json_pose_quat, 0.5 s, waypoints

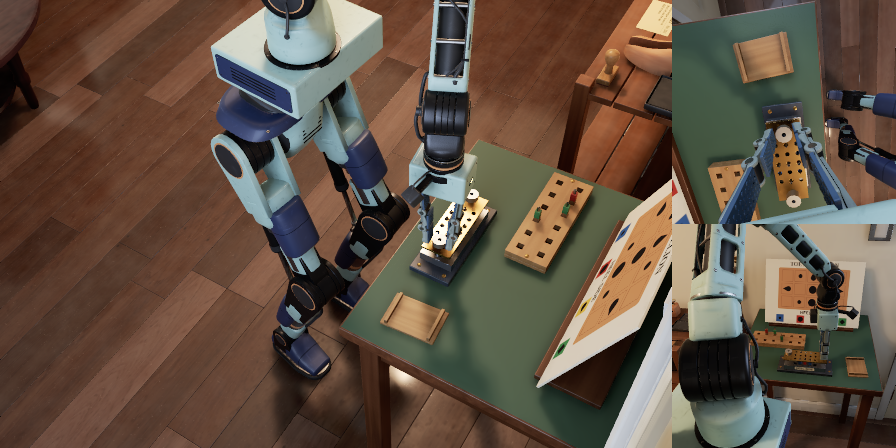R 446 -134 75, 1 -1 -100, -97 -24 -1, 30. Base. Camera 919 -888 1163, -45 47 -76, 77 63 -6
{"arm": {"position": [0.446, -0.134, 0.075], "rotation": [0.002, 0.786, -0.618, 0.008], "gripper": 0.030}, "base": [0.000, 0.000, 0.000]}

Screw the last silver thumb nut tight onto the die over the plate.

{"arm": {"position": [0.446, -0.133, 0.101], "rotation": [0.002, 0.802, -0.597, 0.008], "gripper": 0.033}}
